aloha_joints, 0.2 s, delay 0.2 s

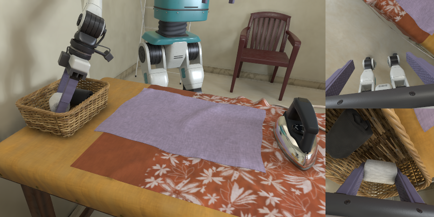R joints 77 50 -115 37 -96 58 -92, 507 -687 63, 0 -46 -89, 100 0 0, 66. L joints 108 10 -86 96 109 -95 88, 372 -24 351, 0 0 -100, 0 -100 0, 128. Torso joints 353. Camera 1202 -699 409, -77 41 -48, 45 89 4
[1.888, 0.169, -1.494, 1.680, 1.897, -1.662, 1.538, 1.00, 1.346, 0.877, -2.011, 0.638, -1.681, 1.016, -1.609, 0.51, 0.353]

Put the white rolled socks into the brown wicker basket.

[1.888, 0.169, -1.494, 1.679, 1.897, -1.663, 1.538, 1.00, 1.291, 0.840, -1.998, 0.560, -1.660, 0.979, -1.633, 0.74, 0.353]
